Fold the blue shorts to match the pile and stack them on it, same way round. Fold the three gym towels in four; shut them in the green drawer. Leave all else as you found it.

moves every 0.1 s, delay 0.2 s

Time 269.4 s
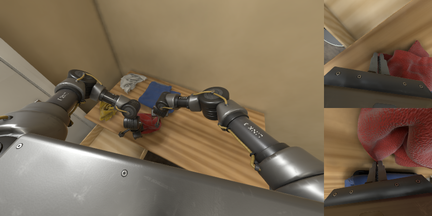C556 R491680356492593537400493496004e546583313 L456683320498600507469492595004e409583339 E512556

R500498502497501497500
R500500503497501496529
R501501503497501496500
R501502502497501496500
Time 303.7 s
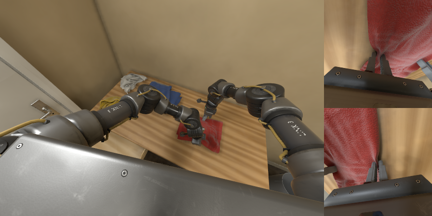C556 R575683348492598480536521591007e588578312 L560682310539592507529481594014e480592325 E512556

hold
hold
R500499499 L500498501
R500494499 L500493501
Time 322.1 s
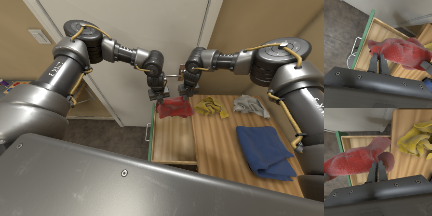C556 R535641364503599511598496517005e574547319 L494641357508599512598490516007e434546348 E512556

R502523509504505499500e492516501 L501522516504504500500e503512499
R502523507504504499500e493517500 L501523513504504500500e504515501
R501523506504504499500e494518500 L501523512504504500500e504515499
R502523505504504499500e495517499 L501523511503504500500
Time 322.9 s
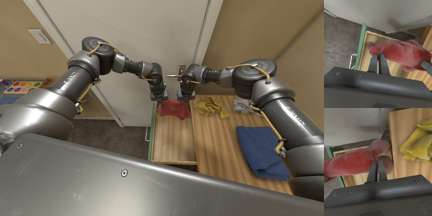C556 R537660371507598521600493502005e569561319 L495660370510597520599490500007e438558348 E512556

R502518503503504499500 L501517508503503500500
R502514503503503500500 L501514506
R501511502502502500500 L501511505502502500500
R501506501 L501506503
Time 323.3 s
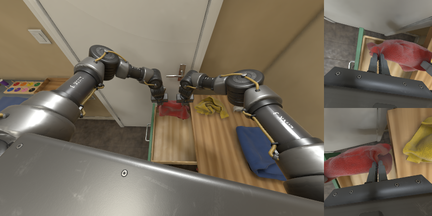C556 R537668373509597524600492496005e567570318 L496668374511596524599490495007e440564347 E512556

R500502500
hold
hold
hold
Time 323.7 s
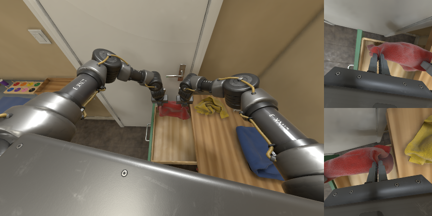C556 R537672373509596525599492494005e566572318 L496671375511596526599490493007e440567346 E512556

hold
hold
hold
hold
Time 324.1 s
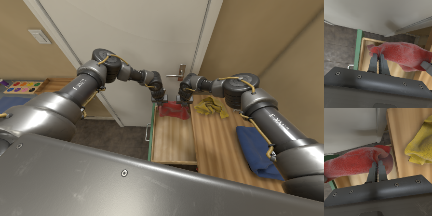C556 R537671373509596525599492494005e566572318 L496671375511596526599490493007e440567346 E512556

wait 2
R500500500
hold
R500500501 L499500501
R499501503501501499500 L499502503
R499503505 L499503505501500499500
R498504507502501499500 L499504506
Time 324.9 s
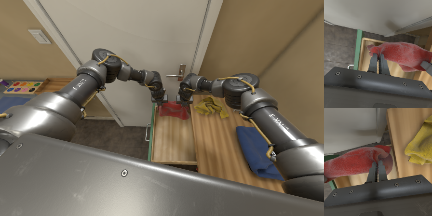C556 R537671374509596525599492494005e566572318 L496671375511596526599490493007e440567346 E512556

R498504509502501498500 L497505508502500499500
R498505509503501498500e488511498 L498506509502500499500
R498507509503500498500e489513496 L498506509502500499500
R499507508503500498500 L498507507502500499500
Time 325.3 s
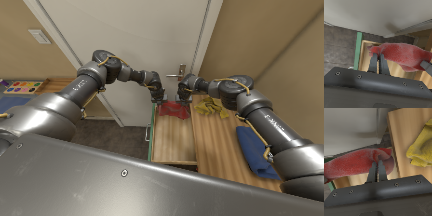C556 R537673377511596527599490493005e562574317 L495673378512595527599489493007e440568346 E512556

R499507506 L499508505
R499508503 L499509503
R500509500 L500508501501500500500
R500509498 L500509498
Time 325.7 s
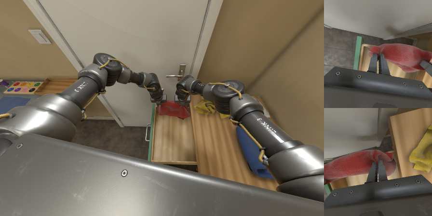C556 R536676380513594530599488493005e556579316 L495677381514595529599488493007e440571345 E512556

R500508495 L500508495
R500508491 L500507491
R500507487 L499506487
R500506484 L499506484
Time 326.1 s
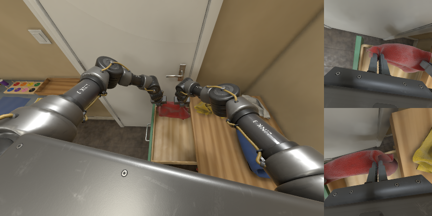C556 R536680379514594530599488493005e555581315 L495680381514594530599488493007e440574345 E512556

R500505482 L499506482
R500506481 L500506481
R499507481 L500506481
R499508481499501500500 L500507481499500500500e500504499
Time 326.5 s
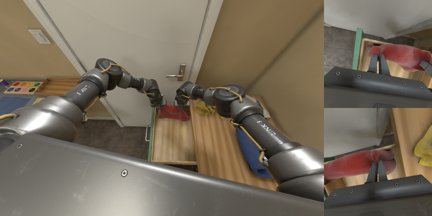C556 R536682373514594531599488493005e561582315 L494683375514594530599488493007e439575344 E512556

R499508481498501500500 L500509481498500500500e501504499
R500509482e505503499 L500510481498501500500
R500511482498500500500e503504498 L499511482498501500500
R500512483498500500500 L499511483498500500500
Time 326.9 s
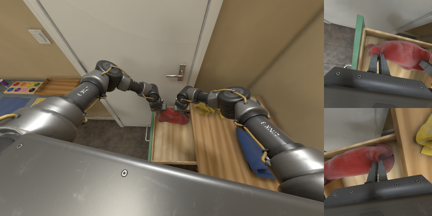C556 R535685366514595529599488492005e566584314 L494685367514595529599488493007e438577344 E512556

R500512484498500500500 L500512485498500500500
R499514484498500500500 L500514484498500500500
R500514486498500500500 L500514486498500500500
R500514487498500500500 L500514487
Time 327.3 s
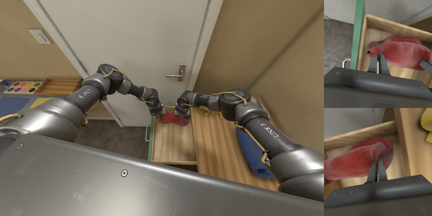C556 R535690358513595527599488493005e567587313 L494690360514596526599488493007e439581343 E512556

R500514488498501500500 L499514487498500500500
R500514489 L499513488e496516494
R500513490499500499500 L499513490498500500500e495517493
R500512492499500499500 L499512492e498514494
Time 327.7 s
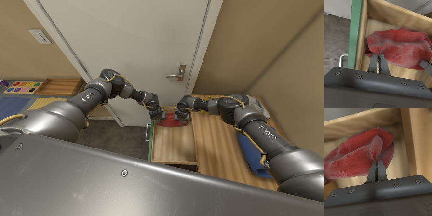C556 R535696353513596524599488493005e567591311 L494696354513596524599488494007e439586341 E512556

R499511492498500500500 L500511493
R500511492e501512494 L500511492499501500500
R500510494499500500500 L500510493
R500509494 L500509495499500500500
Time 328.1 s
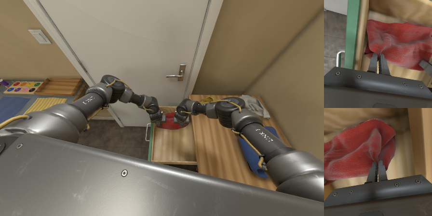C556 R535701349513597522599488493005e566594309 L494701351513597522599488494007e438591339 E512556

R500507496499500500500 L500507496499500500500
R500506496 L499506496499500500500
R500505497 L500504497
hold
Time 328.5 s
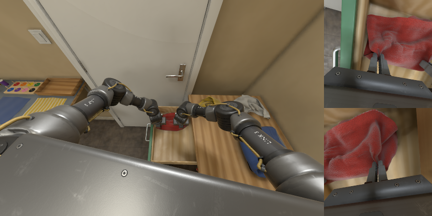C556 R535705347513597521599488494005e566598307 L493705348513597521599488494007e439594337 E512556

hold
L500500500
hold
hold
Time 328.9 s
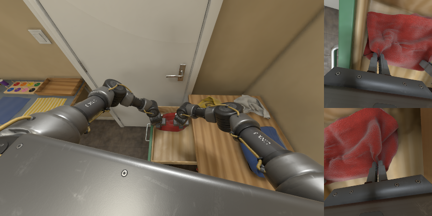C556 R535706346513597521599488494005e566599307 L494706348513597520599488494007e439595337 E512556

R500496502 L500496502
R501491504502500500500 L500491505502500500500
R501486507504501499500 L501486507504500500500
R501484508505501499500 L501484508505500500500
R501480510505500500500 L501481510506500500500
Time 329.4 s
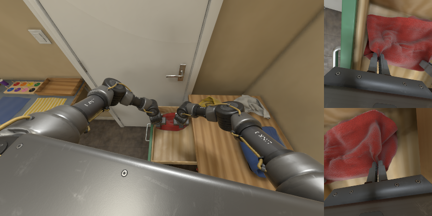C556 R535703348513596523599488493005e568597308 L494703349513596523599488494007e438593338 E512556

R502478511506500500500 L501478512506500500500
R502476512507500500500 L501476512507500500500
R501476514507500499500e508485506 L501476513507500500500
R501477516508500499500e504484507 L501477515508500500500
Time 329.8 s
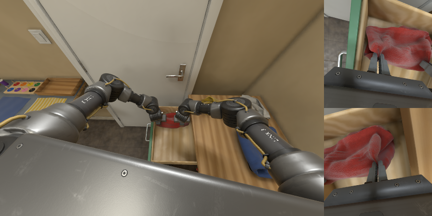C556 R536695352513594531599488492005e572592310 L494695354513594531599488493007e437588340 E512556

R501478517508501499500 L501478518508501500500
R501479518508501500500 L501479519508500500500
R501480520508500500500 L501480520508500500500e501486505
R501481521509500499500 L501481520509500500500e501486505
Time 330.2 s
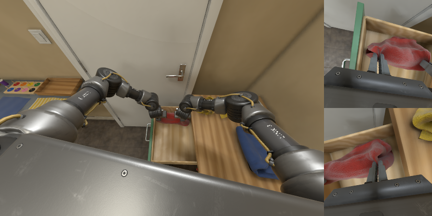C556 R536686358514591540599489491005e574588312 L495686360514591540599489491007e436584342 E512556

R501482520509500499500e504495501 L501482521509500500500
R500484520509500500500e507500499 L500484521508500500500
R501486520508500500500e506500499 L500487520508500500500
R501491519507500499500 L500491518507500500500
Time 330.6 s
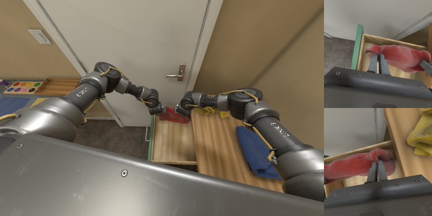C556 R536679367515585551599489490005e575584313 L495679368514585551599490490007e436579344 E512556

R501494518505501499500 L501494517505500500500
R500498516505500500500 L500497516504500500500
R500499515505500500500 L500499516505500500500
R501500514504500500500 L500500514504500500500
